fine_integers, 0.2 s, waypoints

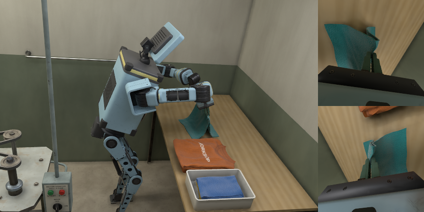R 544 -94 979, 37 0 -93, -93 -1 -37, 4. L 547 80 981, 39 -2 -92, 92 -3 39, 4. Base. Camera -276 -1764 1981, 23 85 -47, 97 -21 11
54384,-9383,97851,-20270,19983,-3928,446,54715,8020,98056,20259,19667,3841,432,0,0,0

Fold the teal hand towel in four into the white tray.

55693,-9279,102471,-18962,18711,-5697,217,55938,8021,102656,19061,18440,5725,230,-7,-14,1
